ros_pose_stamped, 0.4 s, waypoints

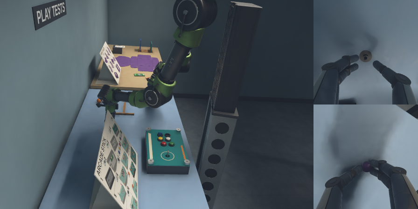R 322 -554 20, 0 0 -100, -71 -71 0, 15, tips 0 -15 145, 12 18 146, -12 16 147. L 480 -58 46, 0 0 -100, -1 -100 0, 32, tips 0 25 146, 12 -24 147, -12 -24 146. Base. Camera 81 1106 820, 10 -88 -46, -98 -16 8
right_pose: {position: {x: 0.3220, y: -0.5536, z: 0.0196}, orientation: {x: -0.924, y: 0.383, z: 0.002, w: 0.001}}
right_gripper: {position: 0.0150}
right_thumb: {thumb_x: 0.0000, thumb_y: -0.0154, thumb_z: 0.1447}
right_index: {index_x: 0.0115, index_y: 0.0176, index_z: 0.1461}
right_middle: {middle_x: -0.0115, middle_y: 0.0158, middle_z: 0.1466}
left_pose: {position: {x: 0.4798, y: -0.0577, z: 0.0463}, orientation: {x: -1.000, y: 0.003, z: 0.002, w: 0.001}}
left_gripper: {position: 0.0322}
left_thumb: {thumb_x: 0.0000, thumb_y: 0.0254, thumb_z: 0.1459}
left_index: {index_x: 0.0115, index_y: -0.0238, index_z: 0.1466}
left_middle: {middle_x: -0.0115, middle_y: -0.0240, middle_z: 0.1465}
base: {forward: 0.0000, left: 0.0000, turn_left: 0.000}

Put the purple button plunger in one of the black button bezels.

right_pose: {position: {x: 0.3217, y: -0.5525, z: 0.0311}, orientation: {x: -0.924, y: 0.381, z: 0.002, w: 0.001}}
right_gripper: {position: 0.0004}
right_thumb: {thumb_x: 0.0000, thumb_y: -0.0066, thumb_z: 0.1413}
right_index: {index_x: 0.0115, index_y: 0.0107, index_z: 0.1437}
right_middle: {middle_x: -0.0115, middle_y: 0.0084, middle_z: 0.1434}
left_pose: {position: {x: 0.4826, y: -0.0589, z: 0.0440}, orientation: {x: -1.000, y: 0.002, z: -0.001, w: 0.000}}
left_gripper: {position: 0.0325}
left_thumb: {thumb_x: 0.0000, thumb_y: 0.0255, thumb_z: 0.1459}
left_index: {index_x: 0.0115, index_y: -0.0244, index_z: 0.1465}
left_middle: {middle_x: -0.0115, middle_y: -0.0243, middle_z: 0.1464}
